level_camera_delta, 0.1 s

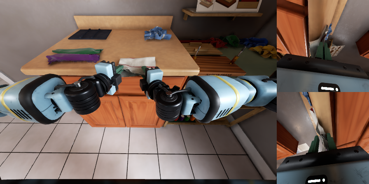R 27 253 343, -27 16 95, 1 99 -16, 27. L -79 236 346, 32 20 93, 1 -98 20, 2. Base. Head 0 49. Camera 1156, 0 75 66, 100 0 0

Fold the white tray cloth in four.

R500499499501500500493 L500500500500500500498 B500500500 E501500
